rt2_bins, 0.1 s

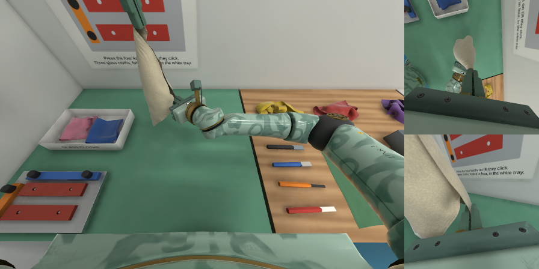R 561 105 961, 74 64 -20, 65 -76 0, 2. L 524 133 1198, 16 -6 -99, 87 -46 17, 2. Base. Head 0 55. Camera 168 0 1291, 57 0 -82, 0 -100 0

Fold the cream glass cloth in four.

0 127 123 130 124 132 131 255 128 128 128 128 128 127 246 128 128 128 128 128
